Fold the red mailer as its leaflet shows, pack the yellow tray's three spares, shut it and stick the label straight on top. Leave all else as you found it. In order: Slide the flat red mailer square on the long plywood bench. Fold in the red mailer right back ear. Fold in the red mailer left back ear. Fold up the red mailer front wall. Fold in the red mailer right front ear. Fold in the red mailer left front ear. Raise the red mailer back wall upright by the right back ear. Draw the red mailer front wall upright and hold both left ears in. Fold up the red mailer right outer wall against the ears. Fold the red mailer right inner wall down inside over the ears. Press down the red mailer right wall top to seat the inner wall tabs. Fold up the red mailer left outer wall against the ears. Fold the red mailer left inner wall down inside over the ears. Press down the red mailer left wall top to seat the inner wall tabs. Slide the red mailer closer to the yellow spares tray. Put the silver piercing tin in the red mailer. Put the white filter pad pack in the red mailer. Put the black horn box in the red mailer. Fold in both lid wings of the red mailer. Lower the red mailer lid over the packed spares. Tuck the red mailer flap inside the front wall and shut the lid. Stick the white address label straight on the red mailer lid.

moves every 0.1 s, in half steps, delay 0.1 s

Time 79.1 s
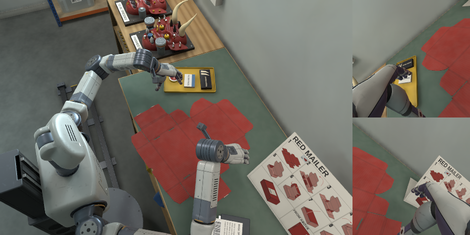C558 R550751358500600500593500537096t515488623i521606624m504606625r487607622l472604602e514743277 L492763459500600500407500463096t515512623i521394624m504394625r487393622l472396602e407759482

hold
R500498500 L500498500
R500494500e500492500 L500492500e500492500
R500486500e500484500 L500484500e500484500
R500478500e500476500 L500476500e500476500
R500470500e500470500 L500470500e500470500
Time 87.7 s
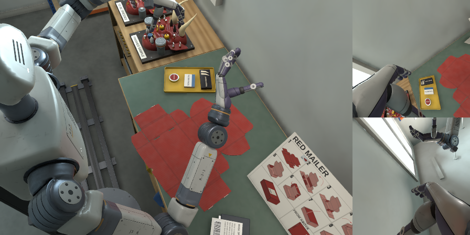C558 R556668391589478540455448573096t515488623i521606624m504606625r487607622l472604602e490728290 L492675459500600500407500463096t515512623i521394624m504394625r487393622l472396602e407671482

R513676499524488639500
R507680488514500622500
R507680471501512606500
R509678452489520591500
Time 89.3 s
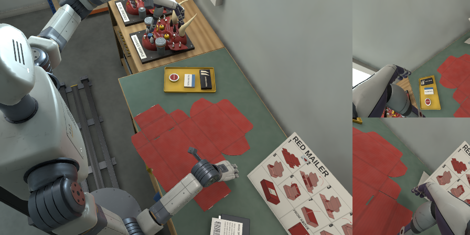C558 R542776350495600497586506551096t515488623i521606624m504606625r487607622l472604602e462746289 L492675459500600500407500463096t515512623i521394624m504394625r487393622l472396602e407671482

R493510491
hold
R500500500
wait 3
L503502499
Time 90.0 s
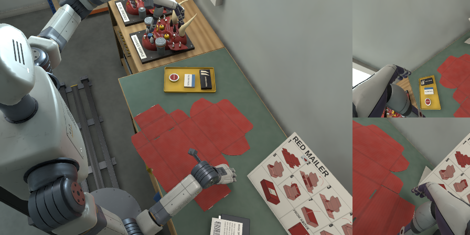C558 R541777349493600496586509550096t515488623i521606624m504606625r487607622l472604602e461746289 L492675459500600500407500463096t515512623i521394624m504394625r487393622l472396602e407671482

L505506498500502500500
L511514494e510514497
L517524490503504499500e517524494
L523532486503506499500e520532493
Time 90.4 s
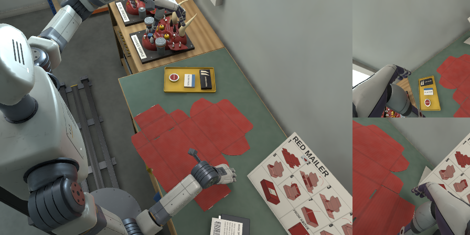C558 R541777349493600496586508550096t515488623i521606624m504606625r487607622l472604602e461746289 L494678458500600500407500464096t515512623i521394624m504394625r487393622l472396602e408674482

L529540481503508499500e523540490
L530548478501510498500e525548486
L532558474501510496500e525560482
L533566472501510496500e524570477
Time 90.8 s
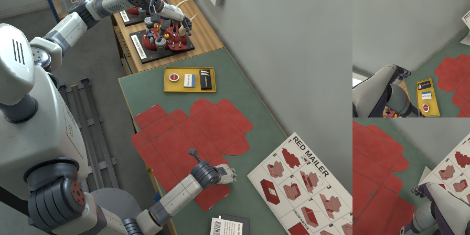C558 R541777349493600496586508550096t515488623i521606624m504606625r487607622l472604602e461746289 L500688454502600502405502470096t515512623i521394624m504394625r487393622l472396602e413683479

L532572470501510496500e522576472
L531578467500508496500e517582468
L527584466498506495500e511588461
L520590465496506494500e502596453
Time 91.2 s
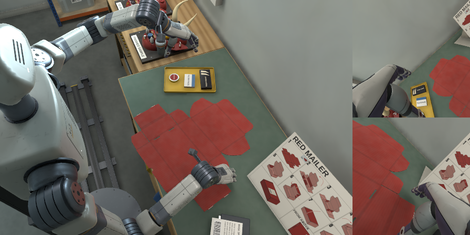C558 R541777349493600495586509550096t515488623i521606624m504606625r487607622l472604602e461746289 L507703447505600501403505476096t515512623i521394624m504394625r487393622l472396602e417700472

L513594468495504496500e494600446
L505596472495500496500e483600439
L497600475494496498500e475600434
L489602480494494498500e464596428
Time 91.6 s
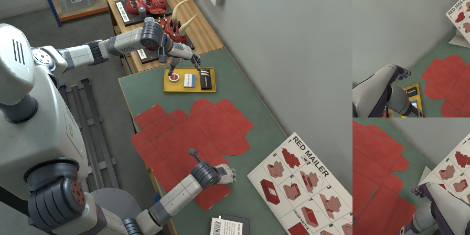C558 R541777349493600496586508550096t515488623i521606624m504606625r487607622l472604602e461746289 L508723441508600497403507476096t515512623i521394624m504394625r487393622l472396602e414721460

L478600485496492500500e457588425
L470602488495488502500e448582421
L460602493497486503500e442572419
L452598496498486506500e438562419
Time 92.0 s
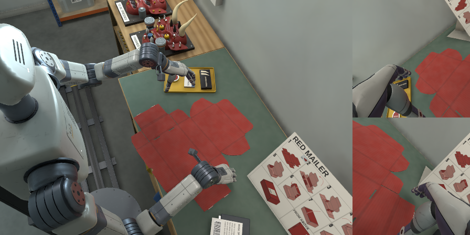C558 R541777349493600496586508550096t515488623i521606624m504606625r487607622l472604602e461746289 L502744438507600494405505469096t515512623i521394624m504394625r487393622l472396602e404738444

L446592500499484508500e439552422
L441588502501484509500e440542424
L438582503502486512500e442534429
L438572503502486512500e446524435
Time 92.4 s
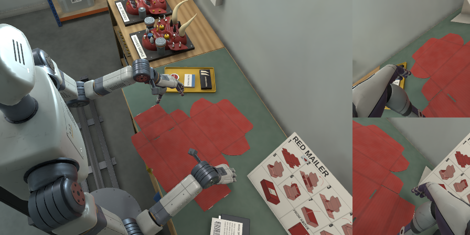C558 R541777349493600496586508550096t515488623i521606624m504606625r487607622l472604602e461746289 L490763439501600494409499459096t515512623i521394624m504394625r487393622l472396602e391747428

L441564502502488512500e452516442
L447554503503490510500e457512451
L456544502503492510500e466508461
L464532503501494507500e475504471
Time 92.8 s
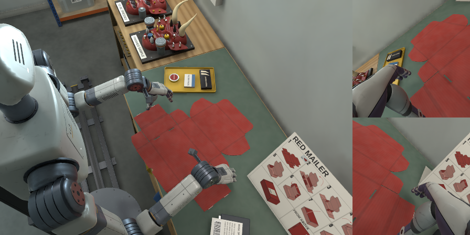C558 R541777349493600496586508550096t515488623i521606624m504606625r487607622l472604602e461746289 L479774439495600495413493452096t515512623i521394624m504394625r487393622l472396602e382750418

L476520501502496505500e482502480
L487510501
hold
hold
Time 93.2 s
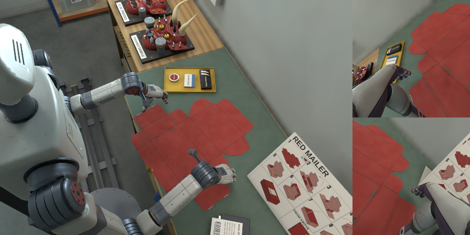C558 R541777349493600496586508550096t515488623i521606624m504606625r487607622l472604602e461746289 L475777439493600496414492450096t515512623i521394624m504394625r487393622l472396602e380750415

hold
R503534499e505498483 L503532497
R506564496e505496476 L506564496
R504566495 L504566495
R501546496 L501546496
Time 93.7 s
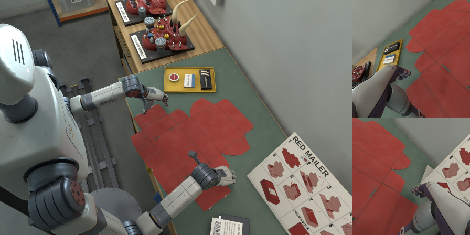C558 R542785348493600495586509550096t515488623i521606624m504606625r487607622l472604602e462746286 L476785439492600496414491450096t515512623i521394624m504394625r487393622l472396602e379750413

R498530499 L498532499
R496522499 L496526499
R497514501 L498514499
hold
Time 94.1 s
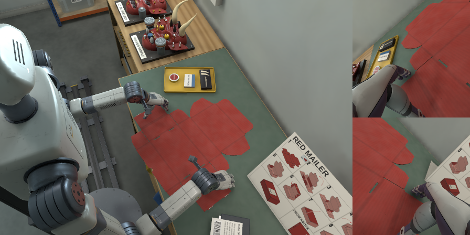C558 R542791348493600495586509550096t515488623i521606624m504606625r487607622l472604602e461746286 L476792438493600496414491450096t515512623i521394624m504394625r487393622l472396602e378750412

hold
hold
hold
R500502500 L500502500
R501506498 L500506500
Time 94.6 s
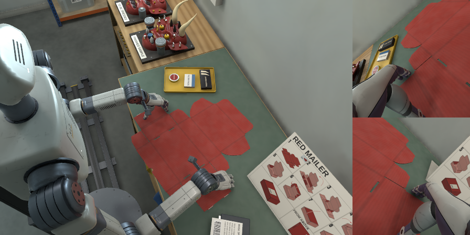C558 R542792348493600496586508550096t515488623i521606624m504606625r487607622l472604602e461746286 L476792438493600496414492450096t515512623i521394624m504394625r487393622l472396602e378750412

hold
hold
hold
R495500496 L495502496
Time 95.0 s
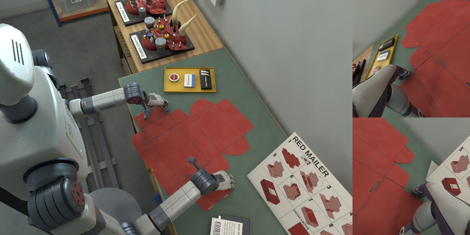C558 R542792348493600496586508550096t515488623i521606624m504606625r487607622l472604602e460746286 L476792438493600496414492450096t515512623i521394624m504394625r487393622l472396602e377750412

R485498490 L488500493
R465498480499504502500 L484498491499502502500
R447500472499506502500 L481498494499506502500
R426500464500510500500 L480500496498510499500
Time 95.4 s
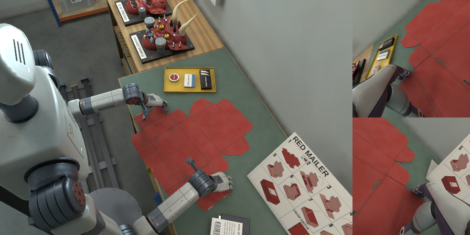C558 R537792345493600496587509549096t515488623i521606624m504607625r487607622l472604602e455748282 L474792437492600496413492451096t515512623i521394624m504393625r487393622l472396602e374750412

R415500459500512500500 L477500497498512499500
R412500456500512500500 L478500496500512500500
R411502458499512502500m500499500 L481500494500512500500
R422502464499510502500m500498501 L483500493499510502500
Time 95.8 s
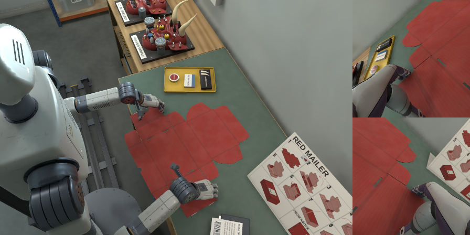C558 R520792337493600497591508542096t515488623i521606624m504608625r487607622l472604602e437749273 L469792437493600497409492458096t515512623i521394624m504393625r487393622l472396602e369748415

R434502471499508502500 L487500495499508502500
R461502484m500497501
R487500495 L500500500500502500500
R509490504m500497500 L509488504m500501500
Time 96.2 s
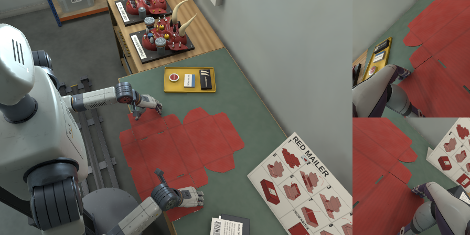C558 R508791332493600497592508537096t515488623i521606624m504607625r487607622l472604602e428748269 L467792436492600497408491463096t515512623i521394624m504393625r487393622l472396602e367747416

R519478507 L517476507
R515480506 L515480506
Rm500501500
R500498500m500502500
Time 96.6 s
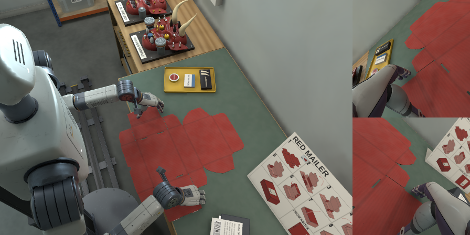C558 R511789333492600497592509537096t515488623i521606624m504605625r487607622l472604602e431748270 L469789437492600497407491463096t515512623i521394624m504394625r487393622l472396602e370747417

hold
hold
Rm500499500 L500500500
Ri498500500m500483499r500492501l500498501
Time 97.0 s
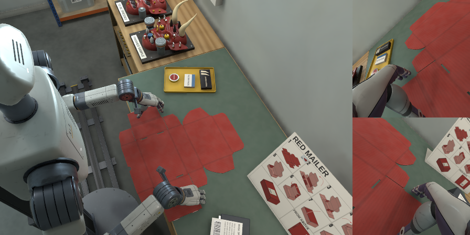C558 R511788333492600497592509537096t515488623i521606624m504606625r487607622l472604602e431748270 L469789437492600497407491463096t515512623i521394624m504394625r487393622l472396602e370747417

Ri496500500m500456487r500462496l502480507
Ri495500500m502444463r502437471l505449498
Rm502460455r502447450l507438471
Ri498500500m502482468r502475452l505460452
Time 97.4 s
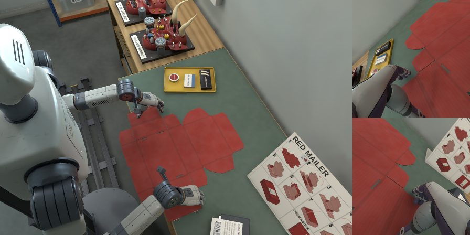C558 R511788333492600497592509537076t515488623i517605624m505552600r488552605l475565607e431748270 L469788437492600497408491463096t515512623i521394624m504394625r487393622l472396602e370747417

Rl502487465
Rm500498493l500501482
Rm500500495l501500497
R506496502501496496500t500511501i500489501r501500498l500500496 L496486490500502500500t500496501i500502501m500502500r500504500l500503501
